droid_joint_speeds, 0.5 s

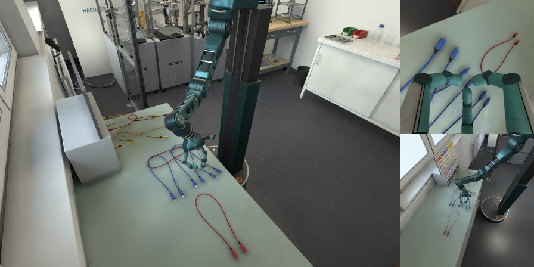R joints -39 47 46 32 -112 3, 429 445 62, -3 59 -81, 84 45 30, 20, tips 0 -18 137, 15 9 136, -16 9 137. Torso joints 724. Base. Camera 748 990 792, -38 -66 -64, -88 48 2

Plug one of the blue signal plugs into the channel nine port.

[0.00, 0.00, -0.02, -0.01, 0.02, -0.01, 0.87, 0.000, 0.000, 0.000, 0.000, 0.000, 0.000, 0.000, 0.000, 0.000, -0.054, 0.000, 0.000, 0.000]
